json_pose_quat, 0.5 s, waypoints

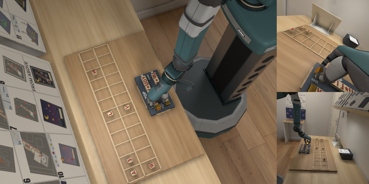R 494 173 61, -1 25 -97, 100 0 -1, 8, tips 15 29 125, 15 61 126, 6 44 70. Base. Camera 753 526 1206, -17 -35 -92, -92 38 2
{"arm": {"position": [0.494, 0.173, 0.061], "rotation": [0.090, -0.701, -0.702, -0.086], "gripper": 0.008, "thumb": [0.015, 0.029, 0.125], "index": [0.015, 0.061, 0.126], "middle": [0.006, 0.044, 0.070]}, "base": [0.000, 0.000, 0.000]}

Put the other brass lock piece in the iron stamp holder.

{"arm": {"position": [0.496, 0.183, 0.059], "rotation": [0.095, -0.701, -0.701, -0.092], "gripper": 0.000, "thumb": [0.015, 0.033, 0.125], "index": [0.016, 0.057, 0.125]}}
